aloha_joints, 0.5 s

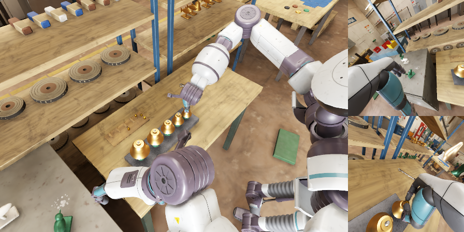R joints 133 41 -121 119 -102 101 -20, 619 -233 111, 1 0 -100, 10 -99 0, 1, tips 24 42 134, 27 73 136, 9 54 92. L joints 107 75 -44 123 75 -102 54, 593 398 437, 0 -1 -100, -97 -24 0, 119, tips 21 14 152, 30 -130 154, 6 -130 154. Torso joints 439. Base. Camera 445 544 992, 20 -61 -77, -94 -34 3
[1.865, 1.306, -0.765, 2.149, 1.310, -1.778, 0.938, 1.00, 0.021, 0.014, 0.152, 0.030, -0.130, 0.154, 0.006, -0.130, 0.154, 2.329, 0.714, -2.118, 2.082, -1.780, 1.759, -0.341, 0.01, 0.024, 0.042, 0.134, 0.027, 0.073, 0.136, 0.009, 0.054, 0.092, 0.439, 0.000, 0.000, 0.000]

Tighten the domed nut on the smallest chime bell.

[1.873, 1.304, -0.761, 2.146, 1.313, -1.785, 0.936, 1.00, 0.021, 0.014, 0.152, 0.030, -0.130, 0.154, 0.006, -0.130, 0.154, 2.271, 0.669, -2.046, 1.861, -1.379, 1.844, 0.182, 0.00, 0.026, 0.056, 0.127, 0.030, 0.057, 0.128, 0.009, 0.054, 0.085, 0.436, 0.000, 0.000, 0.000]
